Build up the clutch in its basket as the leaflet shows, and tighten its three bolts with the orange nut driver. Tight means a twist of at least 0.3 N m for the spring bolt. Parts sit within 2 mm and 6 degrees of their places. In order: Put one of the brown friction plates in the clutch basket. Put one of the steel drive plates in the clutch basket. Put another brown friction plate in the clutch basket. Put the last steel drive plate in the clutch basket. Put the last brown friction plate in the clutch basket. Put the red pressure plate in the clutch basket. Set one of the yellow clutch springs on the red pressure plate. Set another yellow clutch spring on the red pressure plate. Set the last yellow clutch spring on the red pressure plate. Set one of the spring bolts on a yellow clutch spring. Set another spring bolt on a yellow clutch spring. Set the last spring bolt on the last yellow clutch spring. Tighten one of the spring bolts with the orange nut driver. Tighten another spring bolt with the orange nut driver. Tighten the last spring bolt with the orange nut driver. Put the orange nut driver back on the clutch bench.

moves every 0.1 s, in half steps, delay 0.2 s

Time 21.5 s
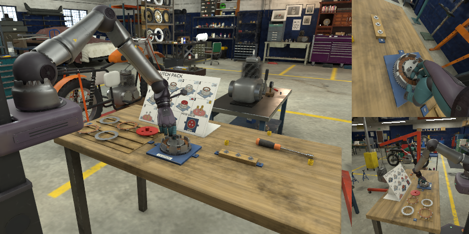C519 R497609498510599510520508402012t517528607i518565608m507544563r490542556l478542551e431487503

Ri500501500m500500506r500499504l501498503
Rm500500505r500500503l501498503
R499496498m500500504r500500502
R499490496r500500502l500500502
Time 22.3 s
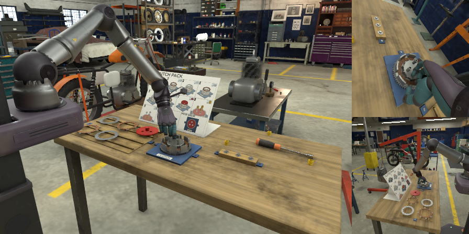C519 R497608498510599510520508402019t517523606i517571607m507543574r490540564l479538558e431486503

R501436498m500500499
R501442498
R501452498
R501468498
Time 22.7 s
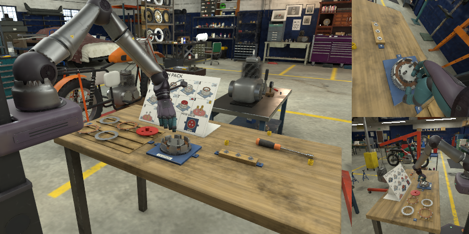C519 R497599498510599510520508402020t517523606i517571607m506544575r490540566l478539560e429480500

hold
hold
R501496498
hold
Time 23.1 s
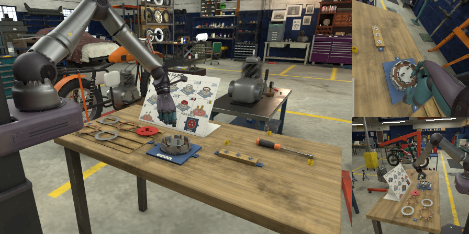C519 R497594498510599510520508402020t517523606i517571607m506544574r490540566l478539560e427476498

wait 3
Rt500498504i499503506m500499504
Rt501490514i500514515m499504523
Rt501477517i503526516m498528544
Rt500470512i506527509m499554543
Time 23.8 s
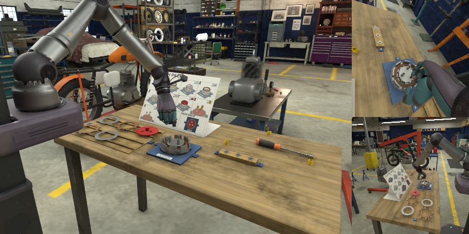C519 R497594498510599510520508402022t517521609i517574612m506543577r490540566l478539560e427476498

Rt498476504i506518502m500551525
Rt497488499m502536506
Rt498496499i502502500m502516500
Ri501501500
